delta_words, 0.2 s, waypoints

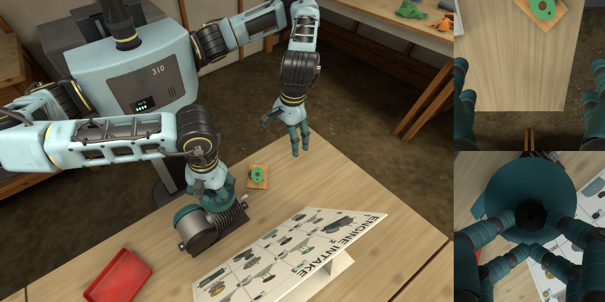R -70 491 249, 0 100 0, 97 0 -24, 25, tips 18 -19 130, 19 22 131, -19 6 126, -19 -6 126. L 133 508 438, 0 100 1, -54 -1 84, 112, tips 19 66 131, 19 -66 131, -19 -66 131, -19 66 131. Base. Camera 723, -5 79 61, 100 7 0

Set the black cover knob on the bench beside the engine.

R right 13 away 4 ccw 38 close 15t500516494i500475490m500492496r500508496 L away 1 tipaway 0 B500500500
